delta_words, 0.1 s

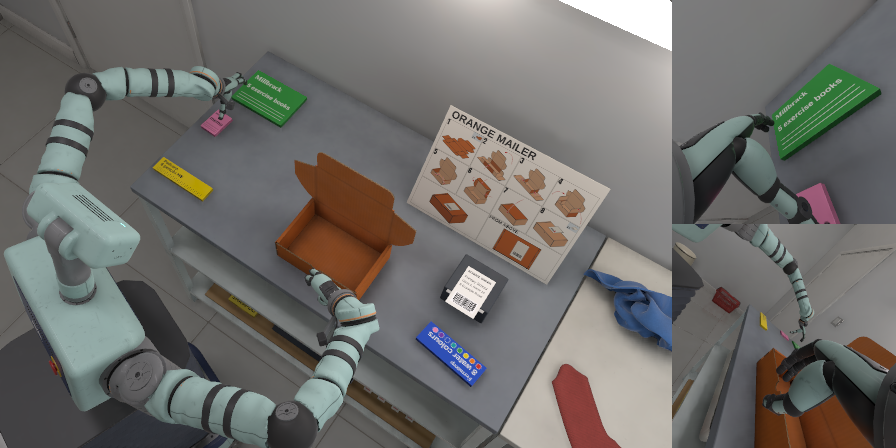R -29 1357 576, -18 94 29, -49 -34 80, 30, tips 13 18 105, 18 61 105, 4 60 106. L -279 1430 1192, 1 100 1, -40 1 -92, 81, tips 13 31 89, 18 -110 90, 3 -110 91. Base. Camera 2300, 1 87 48, 100 -1 0

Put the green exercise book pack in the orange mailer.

R right 0 tipaway 0 open 1t500500500i500500500m500500500 L right 0 tipaway 0t500500500i500500500m500499500 B508553456
